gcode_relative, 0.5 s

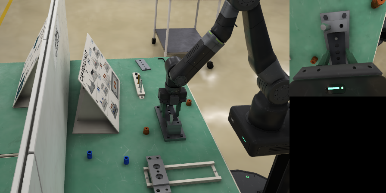R 463 -77 55, 0 0 -100, -100 1 0, 50. Base. Camera 797 1026 917, -16 -81 -56, -99 17 4

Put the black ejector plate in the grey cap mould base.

G91 G1 X-0.6 Y-0.7 Z-11.6 A0.0 B0.0 C0.0 S39.8
